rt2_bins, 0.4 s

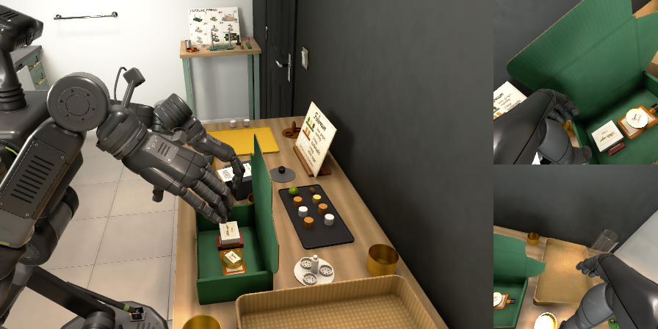R 479 -402 380, 7 23 -97, 96 -28 1, 96, tips 15 -12 123, 21 106 124, 4 106 125, -13 107 122, -28 104 102. L 514 -85 195, 0 -8 -100, -100 -5 1, 54, tips 15 -12 125, 21 -81 126, 4 -81 126, -12 -81 122, -27 -84 109. Base. Camera 554 -886 731, 3 86 -51, 100 -5 -3

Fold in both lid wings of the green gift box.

0 124 123 128 129 128 128 0 128 128 128 128 128 128 128 128 128 128 128 128 128 128 128 124 124 129 129 127 128 112 128 128 128 128 128 128 128 128 128 128 128 128 128 128 128 91 74 163
